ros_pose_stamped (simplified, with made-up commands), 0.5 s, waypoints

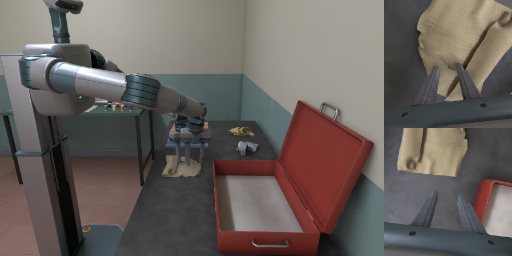R 627 -75 97, -4 14 -99, 100 5 -3, 44. L 558 123 18, 3 -2 -100, -81 -59 -2, 38. Base. Camera 665 -1166 625, -4 95 -31, 100 4 -1
right_pose: {position: {x: 0.6267, y: -0.0752, z: 0.0972}, orientation: {x: -0.688, y: -0.722, z: -0.036, w: 0.062}}
right_gripper: {position: 0.0444}
left_pose: {position: {x: 0.5578, y: 0.1228, z: 0.0183}, orientation: {x: 0.891, y: -0.455, z: 0.018, w: 0.001}}
left_gripper: {position: 0.0379}
base: {forward: 0.0000, left: 0.0000, turn_left: 0.000}

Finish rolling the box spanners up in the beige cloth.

right_pose: {position: {x: 0.6265, y: -0.0754, z: 0.0972}, orientation: {x: -0.688, y: -0.722, z: -0.036, w: 0.063}}
left_pose: {position: {x: 0.5595, y: 0.1239, z: 0.0140}, orientation: {x: 0.891, y: -0.455, z: 0.018, w: 0.001}}
left_gripper: {position: 0.0244}
base: {forward: -0.0001, left: 0.0001, turn_left: 0.000}
